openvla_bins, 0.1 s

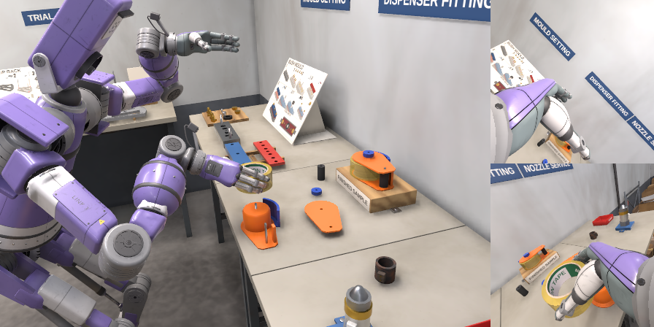R 14 32 1041, 66 23 71, 67 26 -70, 94, tips 14 -9 124, 22 101 126, 4 99 126, -12 96 122. L -65 -337 1087, 79 35 -51, -62 39 -68, 96, tips 15 12 123, 21 -106 124, 4 -106 125, -13 -107 122. Camera 1390, -8 -90 -42

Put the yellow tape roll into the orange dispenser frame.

128 135 116 129 139 133 211 128 128 128 128 128 128 128 128 128 128 128 128 128 128 128 128 128 128 255 128 128 128 128 128 128 128 128 128 128 128 128
